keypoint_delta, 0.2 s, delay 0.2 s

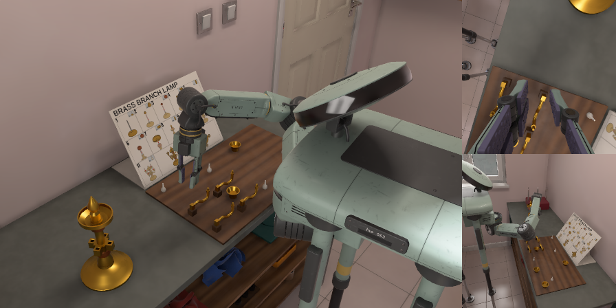R -114 882 1072, -7 99 -15, -93 -1 36, 28. Base. Camera 1903, 1 59 81, 100 -2 0

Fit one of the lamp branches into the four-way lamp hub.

R612541559482496480489497496 B500500500
